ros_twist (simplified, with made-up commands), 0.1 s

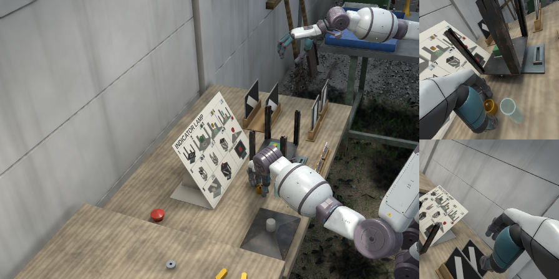R 693 -355 1097, 39 18 -90, 82 38 43, 53, tips 22 22 153, 33 94 155, 9 95 154. L 649 168 784, -1 0 -100, -70 71 0, 50, tips 21 -23 153, 33 -94 155, 9 -94 154. Base. Camera 170 1526 2029, 37 -73 -57, -91 -41 -6

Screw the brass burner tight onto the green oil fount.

right_twist: {linear: {x: 0.000, y: 0.000, z: 0.000}, angular: {x: 0.00, y: 0.00, z: 0.00}}
right_gripper: {position: 0.053}
right_thumb: {thumb_x: 0.000, thumb_y: 0.000, thumb_z: 0.000}
right_index: {index_x: 0.000, index_y: 0.000, index_z: 0.000}
right_middle: {middle_x: 0.000, middle_y: 0.000, middle_z: 0.000}
left_twist: {linear: {x: 0.000, y: 0.000, z: 0.000}, angular: {x: 0.00, y: 0.00, z: 0.00}}
left_gripper: {position: 0.042}
left_thumb: {thumb_x: 0.000, thumb_y: 0.000, thumb_z: 0.000}
left_index: {index_x: 0.000, index_y: 0.000, index_z: 0.000}
left_middle: {middle_x: 0.000, middle_y: 0.000, middle_z: 0.000}
cmd_vel: {linear: {x: 0.000, y: 0.000}, angular: {z: 0.00}}
